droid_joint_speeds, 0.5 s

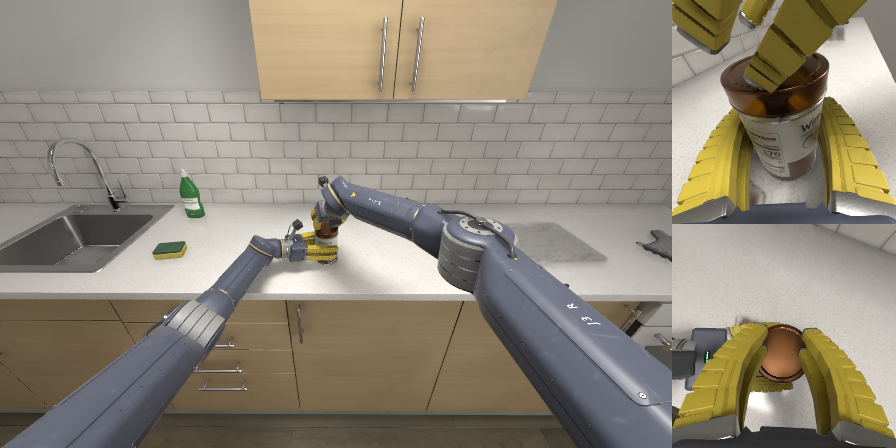R joints 87 -4 -93 45 -130 55 -157, 878 131 145, 65 28 -71, 39 -92 0, 40. L joints 56 14 -30 36 -86 64 -104, 875 116 58, 49 -85 -18, -86 -50 0, 74. Camera 108 10 599, 86 9 -51, 11 -99 0

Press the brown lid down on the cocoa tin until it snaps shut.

[0.04, 0.04, 0.05, 0.09, -0.06, 0.08, 0.00, 0.27, -0.01, 0.01, 0.00, 0.03, 0.00, -0.01, 0.02, 0.03]
